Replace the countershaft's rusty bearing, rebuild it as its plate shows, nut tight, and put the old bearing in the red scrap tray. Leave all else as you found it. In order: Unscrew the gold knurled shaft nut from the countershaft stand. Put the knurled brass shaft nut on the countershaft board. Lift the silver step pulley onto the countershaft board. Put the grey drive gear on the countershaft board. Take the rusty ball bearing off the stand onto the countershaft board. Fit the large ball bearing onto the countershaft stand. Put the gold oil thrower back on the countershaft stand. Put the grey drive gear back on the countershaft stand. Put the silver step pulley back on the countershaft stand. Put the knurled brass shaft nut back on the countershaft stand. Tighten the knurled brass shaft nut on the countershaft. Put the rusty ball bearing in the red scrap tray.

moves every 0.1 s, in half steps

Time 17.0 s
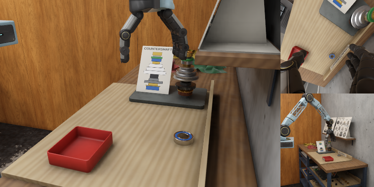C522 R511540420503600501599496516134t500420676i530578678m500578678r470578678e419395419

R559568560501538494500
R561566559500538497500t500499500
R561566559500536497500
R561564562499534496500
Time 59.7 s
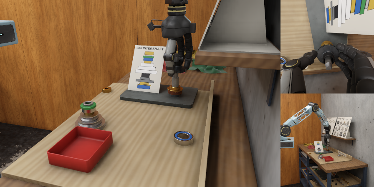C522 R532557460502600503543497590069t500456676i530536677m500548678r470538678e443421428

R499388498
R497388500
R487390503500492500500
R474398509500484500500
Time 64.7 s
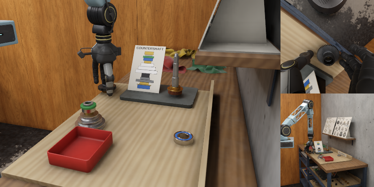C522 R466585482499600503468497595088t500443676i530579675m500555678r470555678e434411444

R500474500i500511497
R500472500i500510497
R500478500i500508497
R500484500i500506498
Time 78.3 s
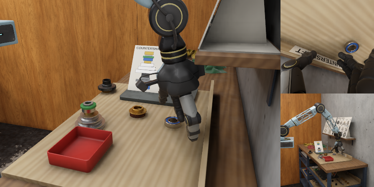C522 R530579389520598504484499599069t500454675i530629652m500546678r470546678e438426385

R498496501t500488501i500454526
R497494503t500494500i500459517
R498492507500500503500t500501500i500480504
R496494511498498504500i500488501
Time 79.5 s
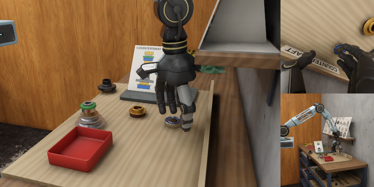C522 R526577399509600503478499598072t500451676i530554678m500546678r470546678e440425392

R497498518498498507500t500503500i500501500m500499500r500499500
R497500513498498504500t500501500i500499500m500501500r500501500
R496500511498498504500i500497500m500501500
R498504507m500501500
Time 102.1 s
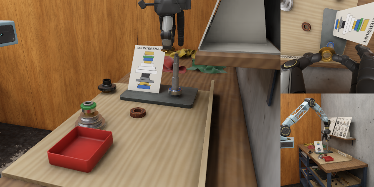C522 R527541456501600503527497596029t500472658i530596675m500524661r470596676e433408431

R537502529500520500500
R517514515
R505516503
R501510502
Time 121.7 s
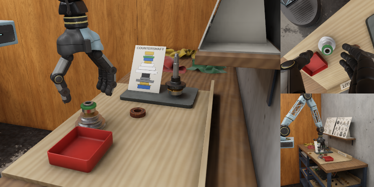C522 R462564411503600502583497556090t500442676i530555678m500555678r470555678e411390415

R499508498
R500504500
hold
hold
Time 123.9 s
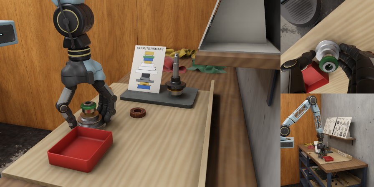C522 R461584411503600502583497556074t500451676i530546678m500548678r470546678e427403412

Rt500505500i500498500m500497500r500498500
Rt500502500i500502500r500502500
Rt500507499i500499500m500493499r500499500
Rt500508499r500497500
Rt500508499i500496499m500492499r500496500
Rt500508499i500496499m500491499r500496499
Rt500509499m500490499r500496499
Rt500510499i500497500r500495500
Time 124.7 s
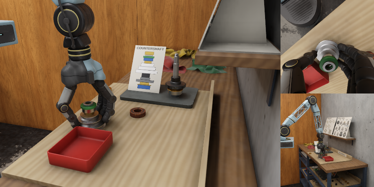C522 R461584411502600501583497556067t500457676i530540678m500547679r470541678e427403413

Ri500496500m500489499
Rt500511498r500494499
hold
Rt500513498i500495499m500488499r500493499
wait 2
Rt500515497i500494499m500487498r500492498
hold
Rt500516497i500493499m500486498r500491498
hold
Rt500518496i500492498m500485498r500490498
hold
R500498500t500519496i500491498m500484498r500489498
R500492500
R500482500t500521495i500490498r500488498
R504468502
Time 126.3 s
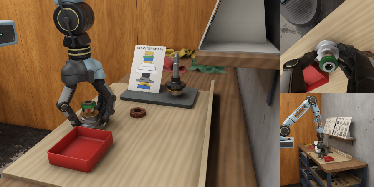C522 R462582411502600501583497556066t500457675i530540678m500547679r470541678e426402413

R520450515t500522495i500489498m500483497
R542434530
R558432543500502500500t500524494m500482497r500487497e472472548
R568436548
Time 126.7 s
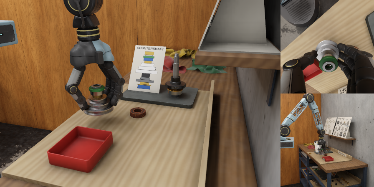C522 R469570416502600502583497555066t500457675i530540678m500546679r470541678e420396419

R573438551500502500500
R573440551500504500500
R570442551500504500500
R570442551
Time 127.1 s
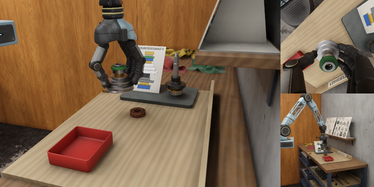C522 R485558427502600501585498553066t500457675i530540678m500546679r470541678e417394428

R573444551500502500500
R573444551502504499500
R574446553502504499500
R573448554
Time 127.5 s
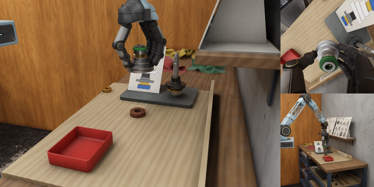C522 R502546439502600502586498551066t500457675i530540678m500546679r470541678e419395434

R574450553500502500500
R575450555
R575454555500504497500
R575464555
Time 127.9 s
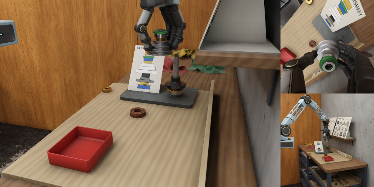C522 R518536450502600501587498549066t500457675i530540678m500546679r470541678e423399440

R570480551502502499500
R559500544
R536512525
R515516509
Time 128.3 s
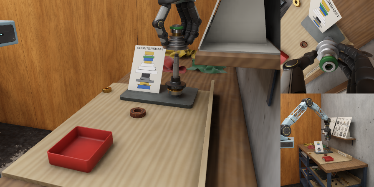C522 R531535460501600501587498548066t500457675i530540678m500546679r470541678e431407444

R503510500
R500506500
hold
hold
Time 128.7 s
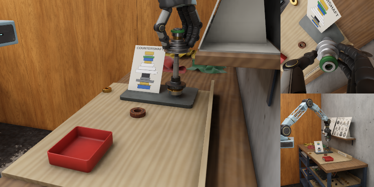C522 R532538460502600502587497548066t500457675i530540678m500546679r470541678e432408444

hold
hold
hold
R497508500
R496524498e506510511
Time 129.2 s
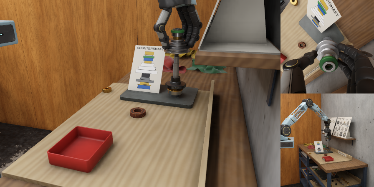C522 R531538460502600502587497548066t500457675i530540678m500546679r470541678e432409444

R499538498e513518513
R500542500e516520507
R499534498e514516501
R499522498e508510501
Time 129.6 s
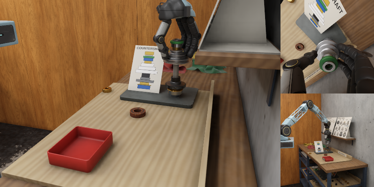C522 R531548460502600502587498549066t500457675i530540678m500546679r470541678e435413446

R499508498e504504499
R497502500e503500500
hold
hold
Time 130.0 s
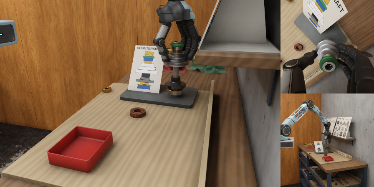C522 R531549460503600502587497549066t500457675i530540678m500547679r470541678e436413446

hold
hold
R499500498
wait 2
R499496498
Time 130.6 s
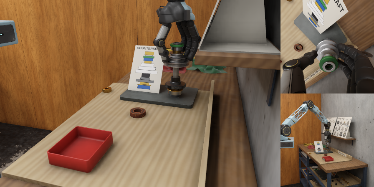C522 R532549460502600502587497549066t500457675i530540678m500547679r470541678e436413446

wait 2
R499506498
R499516498
R499524498
R499526498
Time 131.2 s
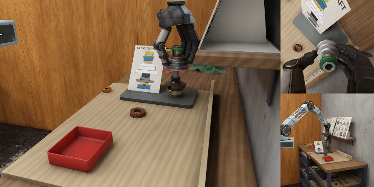C522 R532553460502600502587497549066t500457675i530540678m500547679r470541678e438415446

R499526498
R499524498
R499522498
R499518498
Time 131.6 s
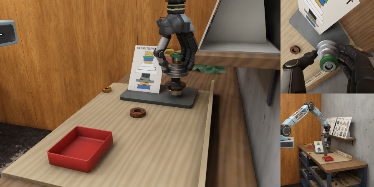C522 R532559460502600502587497549066t500457675i530540678m500547679r470541678e440418446

R499512498
R499504498
R499500498
hold
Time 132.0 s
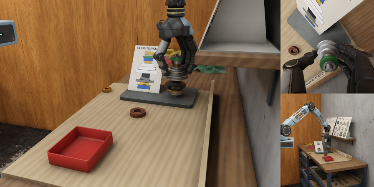C522 R532561460502600502587497549066t500457675i530540678m500547679r470541678e441419446

hold
Rt500480500i500514501m500510500r500514501
Rt500475500m500514500
Rt500475500i500514501m500514500r500514501
R500502500t500484499i500509499m500505500r500508499
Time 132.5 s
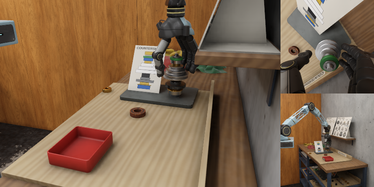C522 R531561460502600502587497549100t500436676i530553679m500559679r470554679e441419446

Rt500501500i500503499m500498500r500502499
Rt500508500m500495499r500500499
Ri500499500
Rt500506500
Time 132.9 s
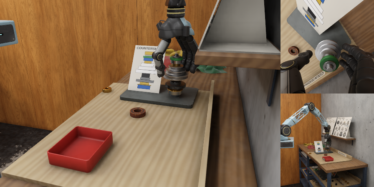C522 R532562460502600502587497549090t500441676i530555678m500555678r470555678e441419446

hold
hold
hold
R498484501t500502500i500497500m500496500r500497500
R498462501t500505500i500493500m500493500r500493500
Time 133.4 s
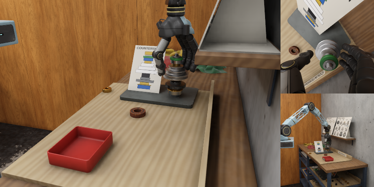C522 R531559460502600502587497549086t500443676i530553678m500553678r470553678e440419446

R499432506500504500500t500508500i500490500m500490500r500490500
R497412513500508500500t500511500i500489500m500489500r500489500
R479416528500514500500t500512500i500490500m500495500r500490500
R454436542500518500500t500510500i500495500m500495500r500495500
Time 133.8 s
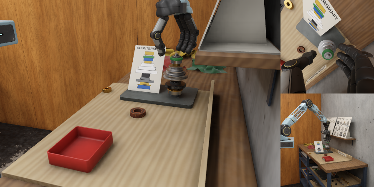C522 R530544463503600502590497543067t500453676i530542678m500543678r470542678e433410447

R428464548500520500500t500505500i500496500m500496500r500496500
R410488545500522500500t500501500i500499500m500499500r500499500
R401504540500522500500t500504500i500496500m500498500r500496500
R398514534500522500500t500500501i500499500m500500501r500499500
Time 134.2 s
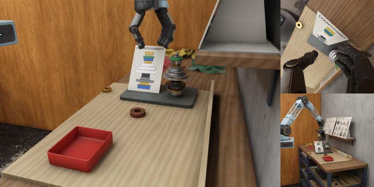C522 R509541474504600501597495526058t500459676i530538678m500540678r470538678e420399453

R400524530500522500500t500504500i500498500m500498500r500498500
R401530527500520500500t500501500i500501500r500501500
R402538523500520500500
R403546520500520500500t500499500
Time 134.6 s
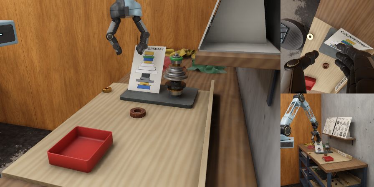C522 R490547479505600501599495512056t500460676i530538678m500539678r470538678e410393459

R409554518500520500500e475496536
R415564515500518500500
R426576514499518498500
R438584509499518498500
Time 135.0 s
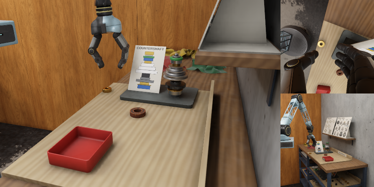C522 R470563483507600499600493496056t500459676i530539678m500539678r470539678e407394467

R457588507500514500500
R471582503500510500500
R486562501
R494538502
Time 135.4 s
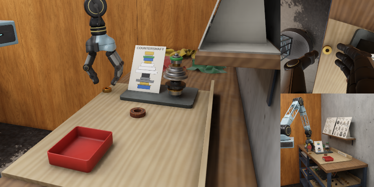C522 R465578484507600498599493489056t500459676i530539678m500539678r470539678e415403474

R497520500502500499500
R499510498
hold
hold
R500500500
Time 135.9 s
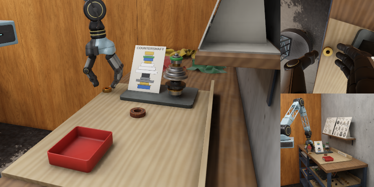C522 R464581484507600499599493489056t500459676i530539678m500539678r470539678e417405475

hold
R502502499t500502500i500498500m500498500r500498500
R502512496t500504500i500495500m500495500r500495500
R502524496i500498500m500499500r500498500
R502526499t500501500i500499500m500499500r500499500
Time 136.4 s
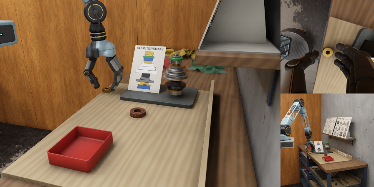C522 R464584483507600499599493489051t500462676i530536678m500536678r470536678e419407475

R500522500t500501500i500499500m500499500r500499500
R499514498t500505499i500496499m500497500r500497499
R500508500t500502500i500498500m500499500r500498500
R500504500501500502500t500503500i500498500m500499500
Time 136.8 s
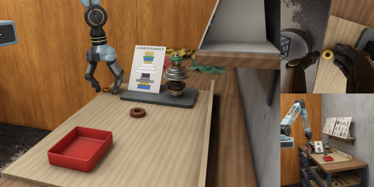C522 R465587483508600499599492489046t500465676i530534678m500534678r470534678e421409475

Rt500499500i500501500
hold
Ri500501500
Rt500502500i500498500m500499500r500499500
